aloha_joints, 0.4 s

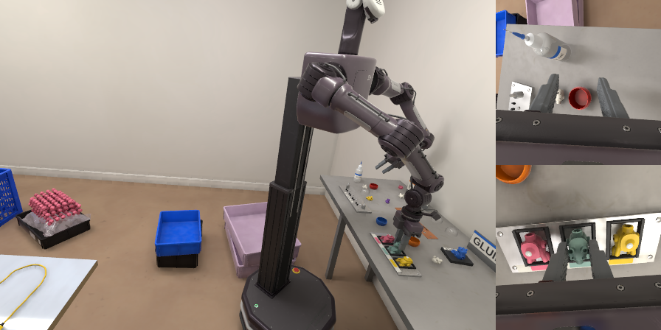R joints 68 -5 -121 62 -56 -7 -62, 407 35 47, -1 -2 -100, 69 -73 1, 26. L joints 53 76 -111 61 -71 13 30, 124 615 112, -59 -5 -81, 57 69 -45, 49. Torso joints 919. Base. Camera 526 -1031 690, -61 69 -38, 72 68 8
[0.932, 1.334, -1.936, 1.069, -1.244, 0.218, 0.525, 0.45, 1.183, -0.082, -2.115, 1.087, -0.975, -0.118, -1.089, 0.24, 0.919, 0.000, 0.000, 0.000]

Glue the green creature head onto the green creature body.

[0.941, 1.491, -1.924, 1.210, -1.022, 0.217, -0.006, 0.45, 1.175, -0.078, -2.119, 1.083, -0.955, -0.123, -1.095, 0.17, 0.918, 0.000, 0.000, 0.000]
